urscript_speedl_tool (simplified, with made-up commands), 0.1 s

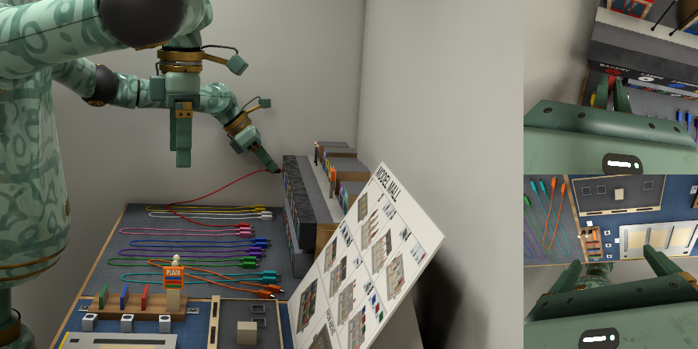R -115 240 1171, 0 100 0, 18 0 -98, 110. L 40 421 1894, 65 76 3, 3 1 -100, 11. Base. Camera 539, 1 23 97, 100 -3 0

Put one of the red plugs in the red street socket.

right: speedl(in_tool([0.000, 0.000, 0.000, 0.00, 0.00, 0.00]), a=5)
right: rq_move(0)
left: speedl(in_tool([0.028, 0.007, 0.021, 0.00, 0.00, 0.00]), a=5)
left: rq_move(254)
set_base([0.000, 0.000, 0.00])
